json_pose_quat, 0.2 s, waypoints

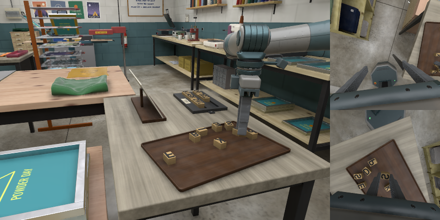R 464 -435 60, 1 0 -100, 78 63 0, 31. L 565 -98 219, 0 0 -100, 0 -100 0, 128. Base. Camera 1047 -86 361, -59 -72 -35, -77 64 -1
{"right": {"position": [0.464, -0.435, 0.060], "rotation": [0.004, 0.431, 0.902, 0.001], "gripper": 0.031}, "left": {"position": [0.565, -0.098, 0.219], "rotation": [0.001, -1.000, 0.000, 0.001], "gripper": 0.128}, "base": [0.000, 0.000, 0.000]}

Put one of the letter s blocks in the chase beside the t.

{"right": {"position": [0.443, -0.465, 0.070], "rotation": [0.007, 0.343, 0.939, -0.001], "gripper": 0.001}}
